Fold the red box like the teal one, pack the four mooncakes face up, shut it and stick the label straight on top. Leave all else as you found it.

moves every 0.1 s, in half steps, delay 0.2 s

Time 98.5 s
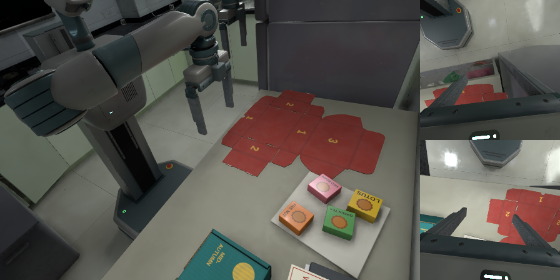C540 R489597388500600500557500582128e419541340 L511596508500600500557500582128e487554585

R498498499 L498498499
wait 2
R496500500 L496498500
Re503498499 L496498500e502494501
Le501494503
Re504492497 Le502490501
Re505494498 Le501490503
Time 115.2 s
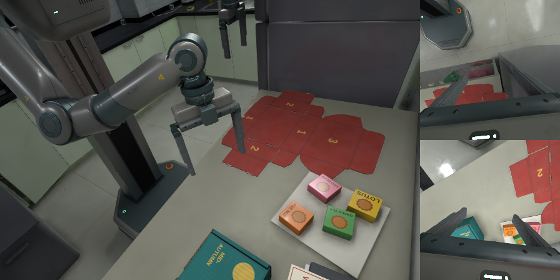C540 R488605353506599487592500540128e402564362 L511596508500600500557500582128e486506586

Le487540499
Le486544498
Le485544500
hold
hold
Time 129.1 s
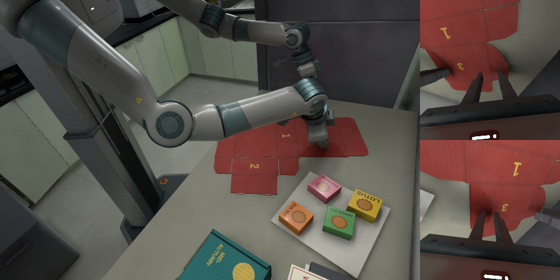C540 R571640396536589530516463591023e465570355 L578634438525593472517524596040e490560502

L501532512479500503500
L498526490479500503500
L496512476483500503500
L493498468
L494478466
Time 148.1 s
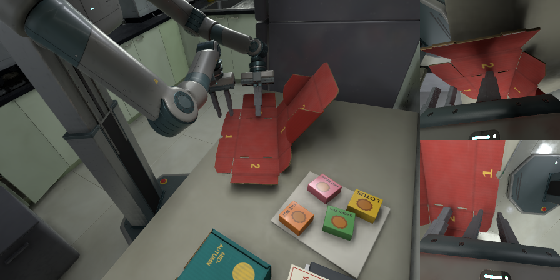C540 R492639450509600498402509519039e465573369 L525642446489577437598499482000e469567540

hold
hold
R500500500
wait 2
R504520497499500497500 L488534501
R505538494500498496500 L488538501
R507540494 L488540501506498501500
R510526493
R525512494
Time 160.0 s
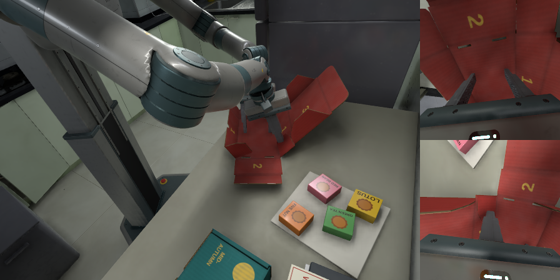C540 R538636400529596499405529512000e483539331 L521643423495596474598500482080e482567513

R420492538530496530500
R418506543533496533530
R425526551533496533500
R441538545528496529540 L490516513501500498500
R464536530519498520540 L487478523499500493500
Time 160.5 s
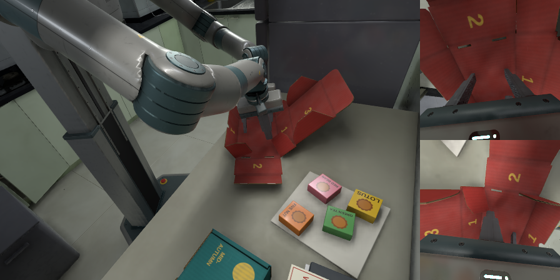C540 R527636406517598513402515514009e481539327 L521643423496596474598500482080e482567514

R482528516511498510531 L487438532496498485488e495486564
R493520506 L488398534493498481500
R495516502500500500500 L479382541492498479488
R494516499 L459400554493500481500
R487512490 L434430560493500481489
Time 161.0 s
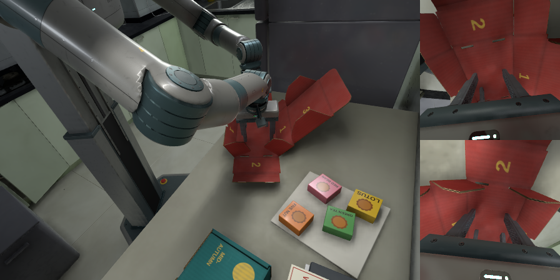C540 R520642412503597526401500513080e478543327 L520639426500596473598496483068e481566522

R475512468 L405462553492500483500
R461512446 L378484538492500483489
R453512431 L364494527492500483500
R450512423 L360498521493500481488
R448512423e460488439 L360500521493498481500
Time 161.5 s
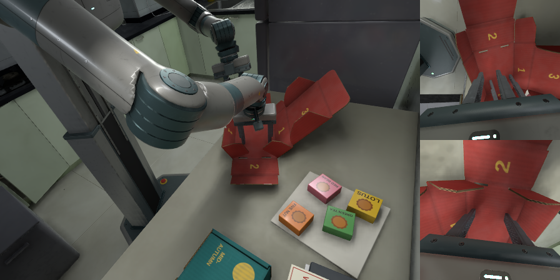C540 R517643409503597526401500513080e475543324 L506622437514594468597480484035e472565540

R454516432 L383518523493498481477
R464528454 L432550523493498481500
R476534476 L485582522495500482500
L528604511495500482500
R487534490 L542596504494500484500
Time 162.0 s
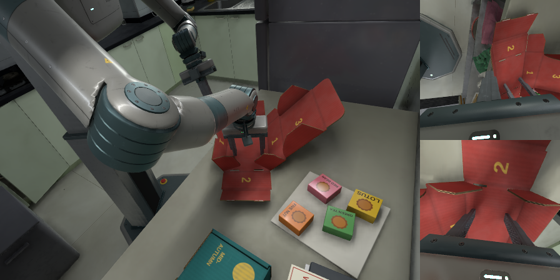C540 R509643396504596527401500513080e468541312 L481625442527589464593466487000e452571550

L531564499
L514530498
hold
hold
hold
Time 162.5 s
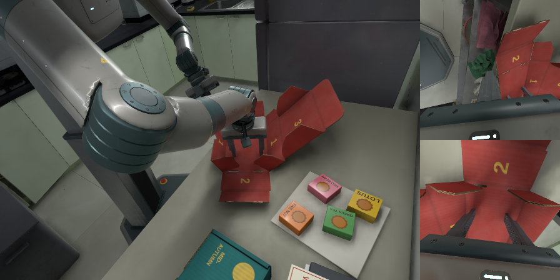C540 R508643395504596527401500513080e467540312 L486641443535585461590457488000e445573552

hold
hold
L501498498
L504498497
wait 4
L522490515500500504500
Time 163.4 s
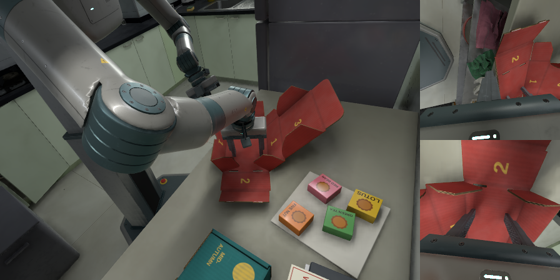C540 R508643395504596527401500513080e467541312 L487641443535585461590457488000e446573552

L545480527502498510500
L567468518507498514500
L570464491511496518500
L564464457518494522500
L551466433526492525500
L531476415533492524500
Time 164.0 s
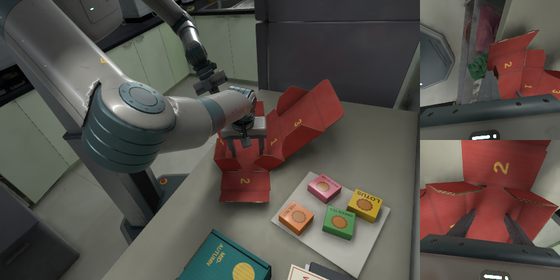C540 R508643395504596527401500513080e467541312 L495637446530588463592464488000e454569552

L510484408536492523500
L485498409535494519500
L465508415531496514500
L448518432523496508500
L442524449514498502500
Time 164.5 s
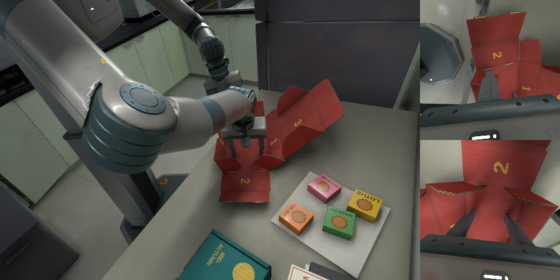C540 R508643395504596527401500513080e467541312 L501633431516597484598482488000e473571525

L454520470
L479510488
L524492520496500505500
L560480550489500510500
L581476586485500513500
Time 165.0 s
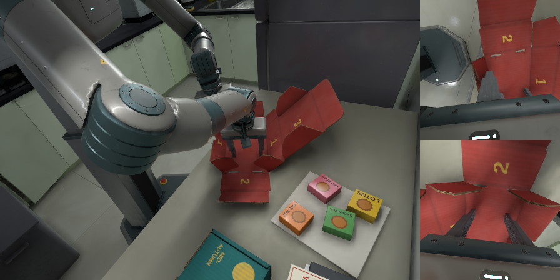C540 R508643395504596527401500513080e467540311 L492636421514599495598486488000e473575509

L583482605482500516500
L586492609482502516500
L597500600480500515500
L609506588481500513500
L616508578481500513500
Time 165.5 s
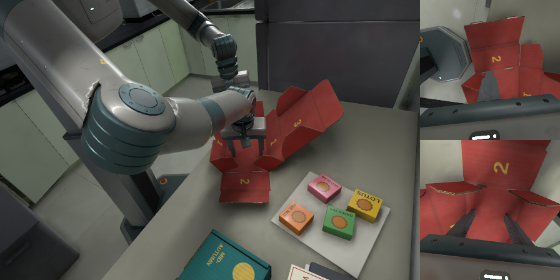C540 R508643395504596527401500513080e467540311 L506633436505599486599493488000e476568526

L623512558482500514500
L630516534482500514500
L635520508482500514500
L631520488481500513500
L594518469478498514500
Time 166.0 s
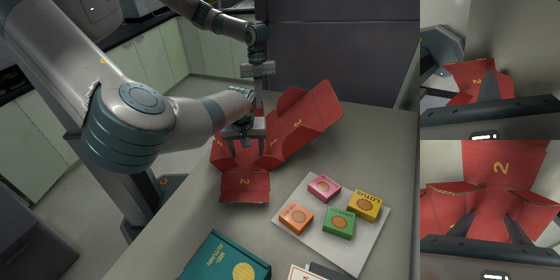C540 R508643395504596526401500513080e467540311 L527635451496596474599501488000e480560535

L549516452473498516500
L507518442468496516500
L482518445468496516500
L454506465479496508500
L432490486492498498500
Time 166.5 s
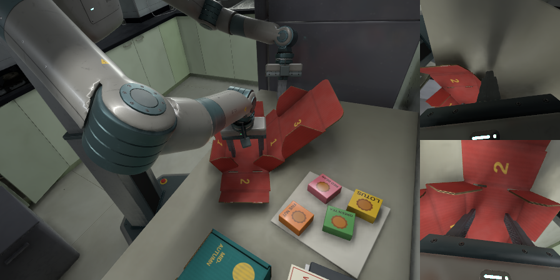C540 R508643395503596526401500513080e467540311 L547639445484589457599512487000e489559520

L424468498506500487500e456512579
L425456491517504482500
L436454477527504480500
L446456459534504479500
L457464445539502478500
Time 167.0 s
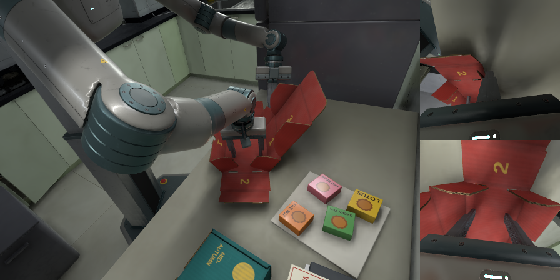C540 R508643395503596526401500513080e467540312 L535637442486587452599510488000e482562528

L466474431540500477500
L478488424539498474500
L491498421536498470500
L508512422530496465500
L519524427524496463500
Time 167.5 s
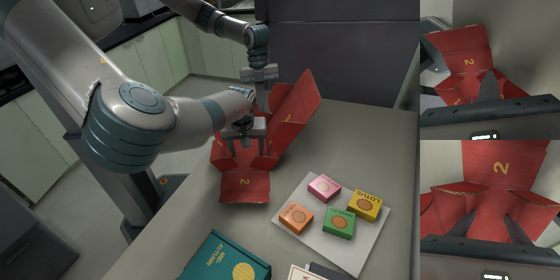C540 R508643395503596526401500513080e467540312 L526630431501597476599496488000e485561521

L531536439518496462500
L535540453513498467500
L529530472507498477500
L513514486
L478494499499500502500
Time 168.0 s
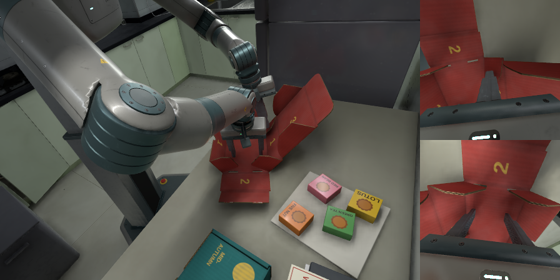C540 R508643395504596527401500513080e467540312 L529634418523597492596476488000e486564502

R490526493 L447476504496502514500
R489492490496500500500 L426464507492502521500
R491450487493500501513 L421454509492502523500
R493408488493500501500 L425444514491502524500
R498374486491500500513 L433434521491502524540
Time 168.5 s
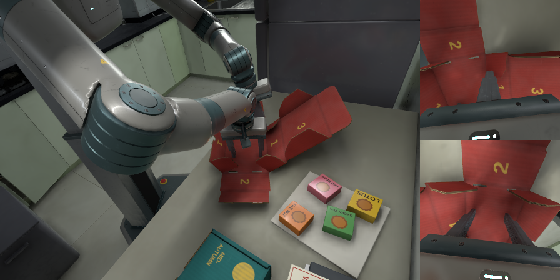C540 R508643394503596526401500513080e467540311 L525634416525597492596474488000e485565503

R496382465491500500500 L450434541491502524540
R497404441491498500513 L470444559493502525540
R500444410492498503500e475440444 L493466576493502525540
R503476395492500503500e467452447 L508488581493502523540
R502498415495500502500 L509500562494500517540
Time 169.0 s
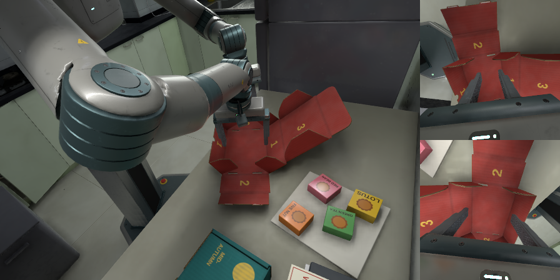C540 R507625390503598521401501513119e467529304 L514623420511599487599488488047e485564512

R501502452 L505504536496500509533
hold
hold
hold
hold
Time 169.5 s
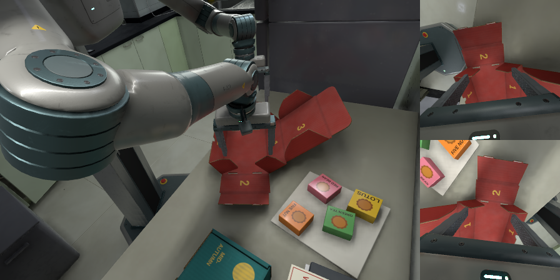C540 R508621374502598518401500512120e462523296 L515621432498598482599500488119e485562523

hold
hold
R496500503 L496500505
hold
hold
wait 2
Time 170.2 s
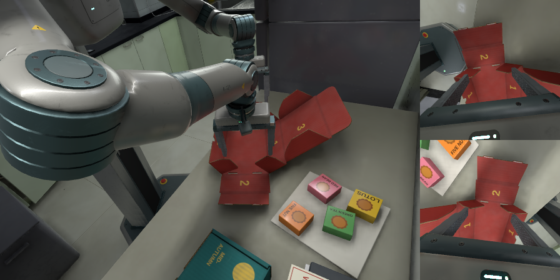C540 R507621374502598517401500512120e462523297 L515621432498598482599500488119e484562523

R497506492500500500495 L494506493500500500495
R494512484 L493512488
R494522484 L491522487
R493526490 L494526493
R495524497 L496524500
R493526501499498502481 L494528504502498501481
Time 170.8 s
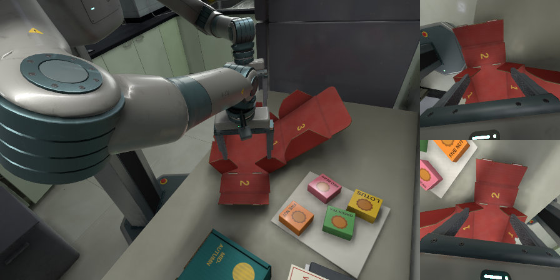C540 R507623372502598518401500512114e461524296 L514623430498598482599500488114e484562522

R490528507503498504500 L488530501498498504500
R490528513507500503463 L488528497496500505463
R486528516510500502500 L485530495491500505500
R483526517511500501463 L482528496490500502463
R482532516509500500500 L479534497490500502500
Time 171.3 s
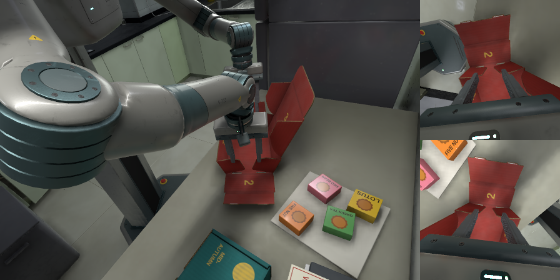C540 R506627373503598520401500512057e460526296 L513626430498598481599499488058e482564522

R485528513510500498487 L484530497488500501486
R485532508507500499500 L485532500
R489528506 L488530501493500501500
R490528502502500501500
R491526500 L493524506499498502500
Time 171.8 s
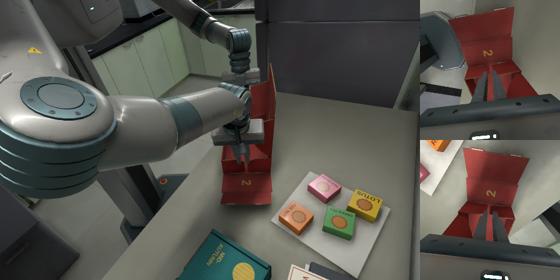C540 R504630376504596527401501512014e457528295 L510630429497596473599499488013e478567524

R489530499 L491510514501492503500
R489534499 L491492524500484504487
L492476536498472508500
L498466541498462510500
R488534497 L502456543493454510500
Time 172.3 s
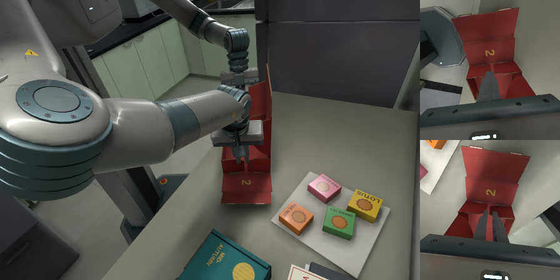C540 R504631376504596529401501512014e456529295 L509630431497596471600501493000e477567527

L502464547493452510500
L502478556493452510500
L505490560492454512500
L506500562492454512500
L509506562492452512500
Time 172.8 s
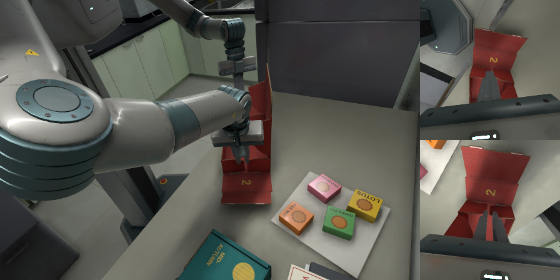C540 R504631376504596529401501512014e456529295 L509624440501594467597508524000e471568536

L510508560493452510500
L508510559493452510500
L508512559493454510500
L507512561493454510500
L509510562493452510500
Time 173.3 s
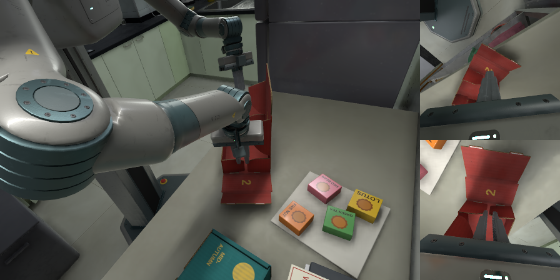C540 R504631376504596529401501512014e456529295 L511625453505592462583517554000e461568547

L507510561493452510500
L508512559493452510500
L509518557493452510500
L508526550491452509500
L507538543493452510500
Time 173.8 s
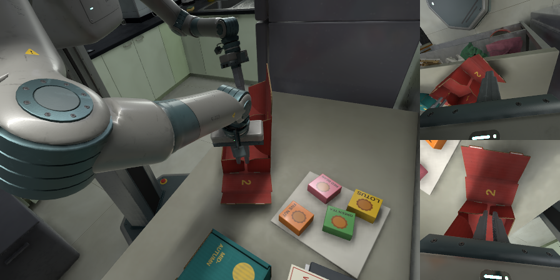C540 R504631376504596529401501512014e456529295 L512627464511591460562525575000e451568555

L504548524493454510500
L505556509493454510500
L503560495493454510500
L502556490493454510500
L500540491495466506500
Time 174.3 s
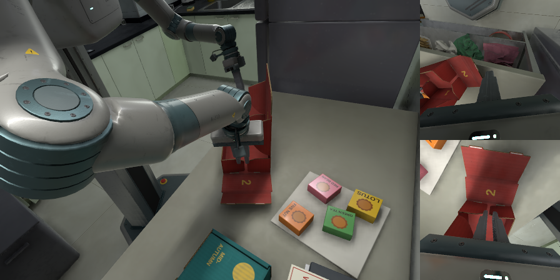C540 R504631376504596529401501512014e456529295 L513635472517590460532533589000e441571557

L500522496
hold
hold
hold
hold
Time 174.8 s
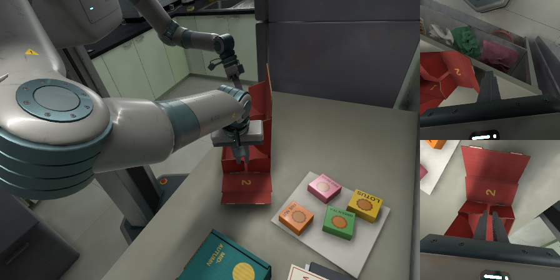C540 R504631376504596529401501512014e456529295 L514643471522589461511537592000e435576552

hold
hold
L502498496
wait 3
L501500498
hold
hold
L496500465496498500500
L491496434493498501500
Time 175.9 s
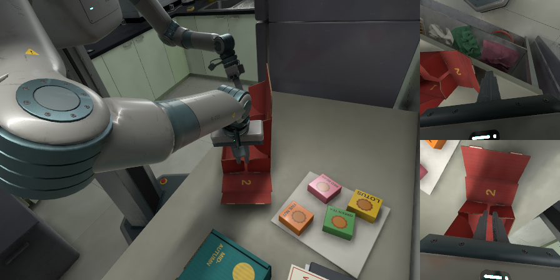C540 R504631376504596529401501512014e456529295 L514642470522589461511537592000e435576552

L490476422488498503500
L493448435484498501516
L494420438481500502500
L493408426477500502530
L491418405477500502500
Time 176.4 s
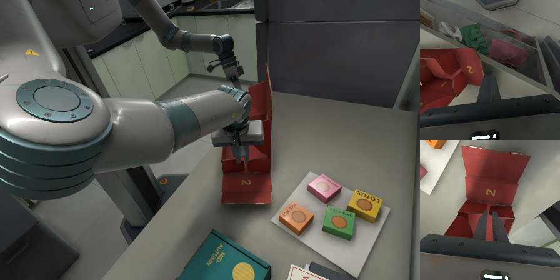C540 R504631376504596529401500512014e456529295 L513638459522587455510544589012e436579547

L490438389479500503506
L488464384479500501500
L490486389482500500507
L491504401488500501500
L489516411497500501500
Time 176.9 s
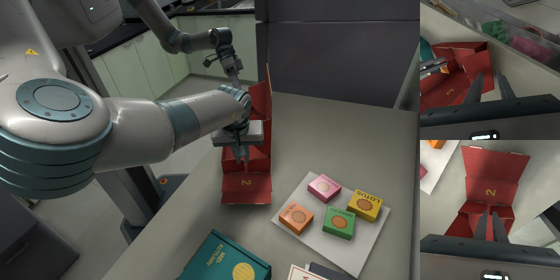C540 R504631376504596529401501512014e456529295 L511625442520580444509555583036e438582539

L492522437513500500500
L495526464526500497500
L498524481536500493500
L499528493543496489500
L498532495545494484500
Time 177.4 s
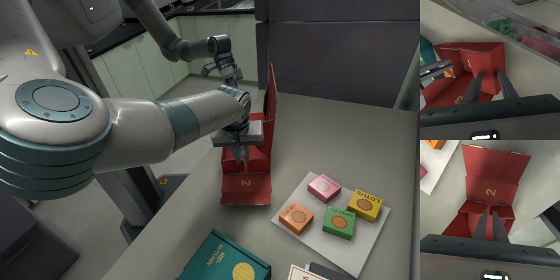C540 R504631376504596529401501512014e456529295 L509627427521582447509553584043e440587526

L497536496543492478500
L496536500540492472500
L494536504537494469495
L492536507534494465500
L489532510530494463495e465514479
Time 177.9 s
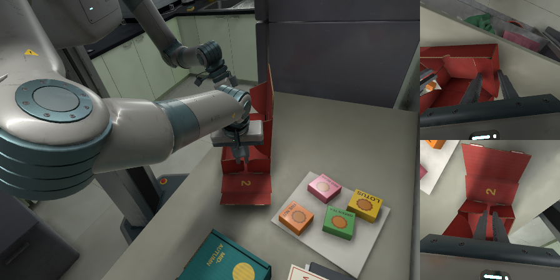C540 R503631376504596529401500512014e456529295 L509632426535590473510525596043e441589515

L490526513528496460500
L490520513523498460494
L494510513514500469500
L497510516508500484490
L500508520504500495489
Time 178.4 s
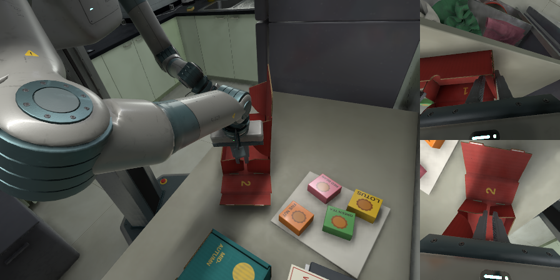C540 R503631376503595530401500512014e456529295 L507637427559580491511503599028e434592510

L501506516
L500506515502500501500
L500504513
hold
L499504511502498501483
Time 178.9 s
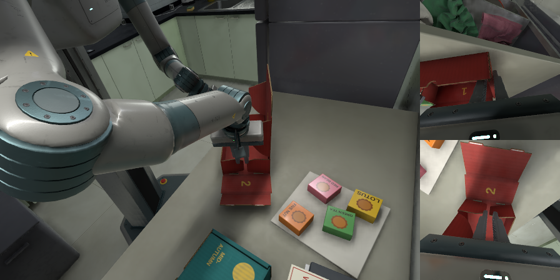C540 R503631376503595530401500512014e456529295 L507637429563577492511501599017e432592512

hold
hold
hold
R489506495
R485476495496502500500
R476452500496514505500e492476483
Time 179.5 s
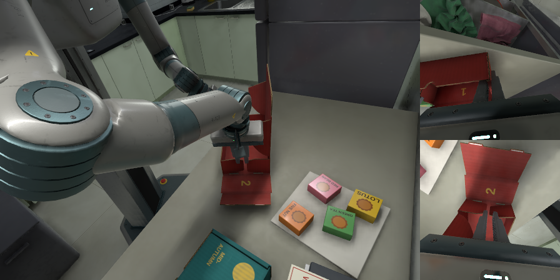C540 R503631377503595530401500512014e456529295 L507638430563577493511500599008e431592512

R470434512498528508486e492474483 L501502507
R478440543499538511500e510488502
R490460568501542512500
R503478592500544513500
R509488599502544514500
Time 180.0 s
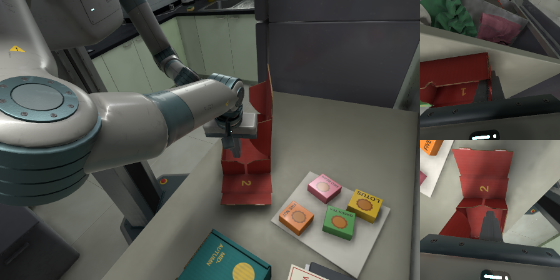C540 R499623377503596528403496524000e455526293 L507638430563577494510500599008e431592512

R511490600502544514500
R509492599503546512500
R512494598503546512500
R515498600503546512500
R520502600503544512500e548540577
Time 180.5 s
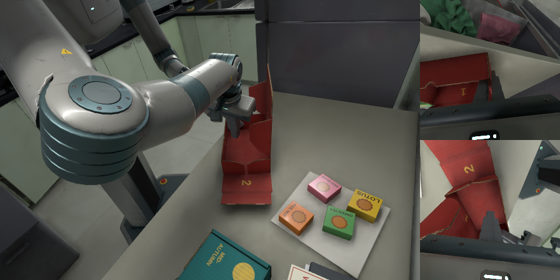C540 R501620394502596528414488549000e464533303 L507638430563577494510500599008e431592512

R520506598502544514500
R523506597501544512500
R523508597501544512500
R523518592502534510500
R521530583502522505500
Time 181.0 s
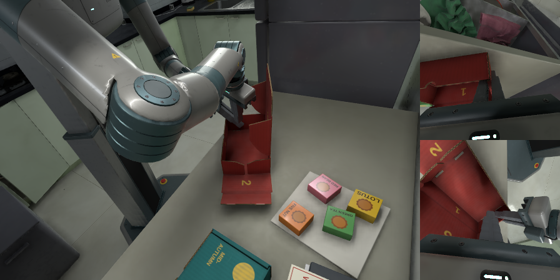C540 R505620416503596529438479575000e473541319 L507638430563577494510500599008e431592512

R515534558501510503500
R507530532500504500500
hold
R499508502
hold
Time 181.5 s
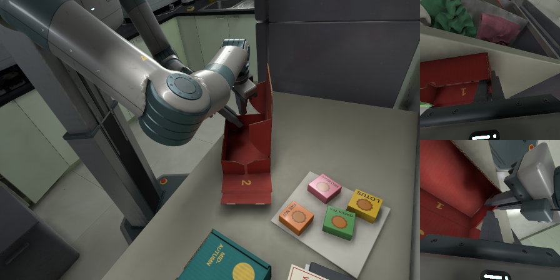C540 R509625431503596529452476584000e477549333 L507638430563577494510500599008e431592512

R498504499
hold
hold
R498514499 L500506500499500502508
R498526499 L500510500
R498534499
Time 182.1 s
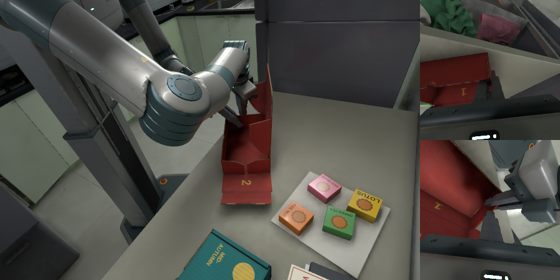C540 R509626431503596529452476584000e477549333 L507638430563577494510500599008e431592512

R498540499 L498510499500500500508
R498544499
R498544499 L498508499500500500508
R497544501
hold
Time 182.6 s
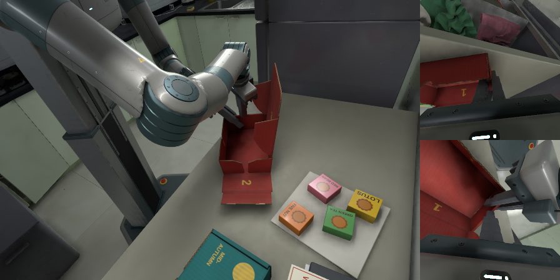C540 R509627431503595530452475584000e477549333 L507638431563577493510500599009e431592513

hold
hold
R498506499 L498504499501500503505
R496476494498502499500e505484489
R488458459500508500500
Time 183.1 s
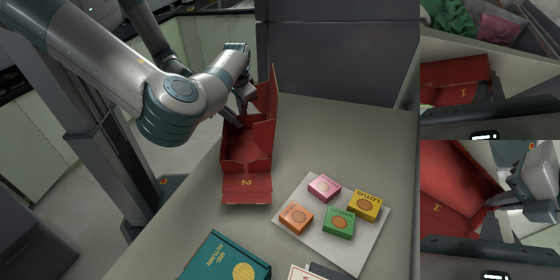C540 R509627431503595530452475584000e476550333 L507638431563577493510500599009e431592513

R480446420504514497500
R471452383505520498500
R471466369505522498500 L496504503
R483478371505524498500 L507502508502502501500
R497486379505524498500 L521502516
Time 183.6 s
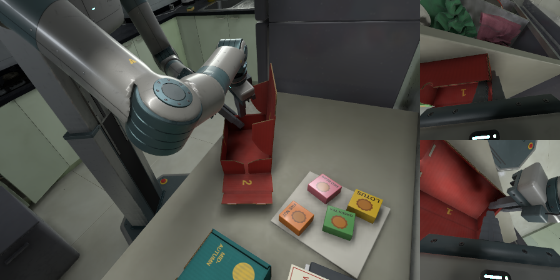C540 R507621421505595530457475587000e472546322 L508638430563577493510500599009e431592512

R507492386505526498500e431462411 L530502525502504501500
R512498389505526498500 L536504528500504500500
R519506389505526498500 L536502528500506500500
R523516389505526498500 L536502528
R526526388505526498500 L536502528502504501500e532486526
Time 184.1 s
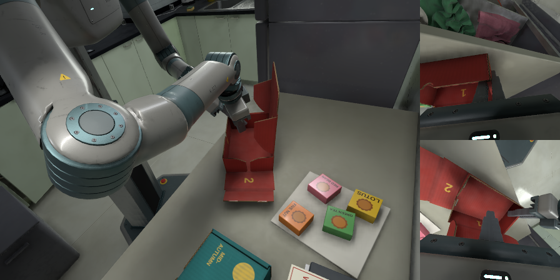C540 R506618398512594533471472591000e457539301 L510638432563577493512500599009e433591515

R524530388505526498500 L534502527502504501500
R513530382505526498500 L524502520
R499528374505524498500
R488526369504524497500
R483526366504522497500
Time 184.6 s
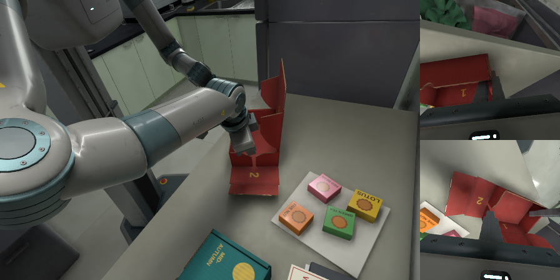C540 R511622373519592534489468594000e444534290 L518638437563577490516500599009e438589520

R484532369504522497500
R485546380505522498500e451474473
R493576420505522498500
R500596462504522497500
R503582495504516497500
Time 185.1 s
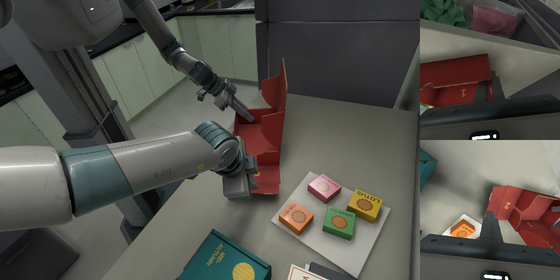C540 R508629346526591533504465593000e429528282 L519638438563577490516500599009e439588521

hold
hold
hold
hold
hold
